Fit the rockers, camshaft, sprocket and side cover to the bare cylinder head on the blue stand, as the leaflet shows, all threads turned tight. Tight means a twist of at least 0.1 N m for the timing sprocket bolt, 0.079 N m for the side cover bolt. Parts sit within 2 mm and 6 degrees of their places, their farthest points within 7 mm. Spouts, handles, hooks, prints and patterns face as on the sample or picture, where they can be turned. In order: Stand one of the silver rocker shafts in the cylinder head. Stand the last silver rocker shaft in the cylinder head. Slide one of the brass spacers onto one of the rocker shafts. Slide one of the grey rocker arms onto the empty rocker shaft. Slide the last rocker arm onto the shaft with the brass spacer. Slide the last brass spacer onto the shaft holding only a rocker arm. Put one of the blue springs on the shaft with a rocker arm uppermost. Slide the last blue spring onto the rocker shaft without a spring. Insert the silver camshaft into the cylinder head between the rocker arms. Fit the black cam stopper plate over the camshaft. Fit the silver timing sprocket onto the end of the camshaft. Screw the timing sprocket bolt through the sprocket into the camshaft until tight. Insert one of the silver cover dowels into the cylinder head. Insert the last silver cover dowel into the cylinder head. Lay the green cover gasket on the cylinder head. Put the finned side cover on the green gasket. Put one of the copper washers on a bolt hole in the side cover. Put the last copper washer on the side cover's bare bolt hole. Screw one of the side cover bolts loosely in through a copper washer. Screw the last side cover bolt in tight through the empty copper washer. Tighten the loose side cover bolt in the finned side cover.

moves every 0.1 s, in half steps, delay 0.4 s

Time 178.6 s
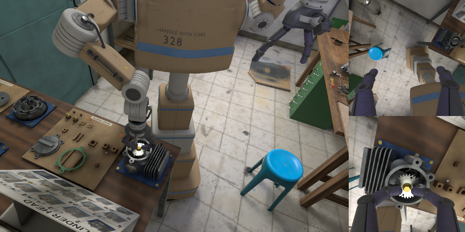C549 R481680362501600499400501497016t500483630i500516631e441575379 L582581381500600500400500491126t500575646i500426647e600515439

hold
Rt500506500i500495500
hold
Ri500495500
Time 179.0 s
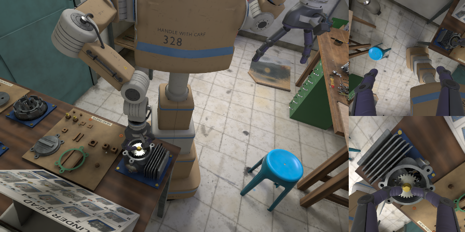C549 R480680362501600499409501458016t500483630i500516631e440575379 L582581381500600500400500491126t500575646i500426647e600515439

Rt500499499i500499499
R499500504500508500500t500502497i500494496
R499506502500546500500t500503498
R501510503500586500500i500495498
R501514503500608500500
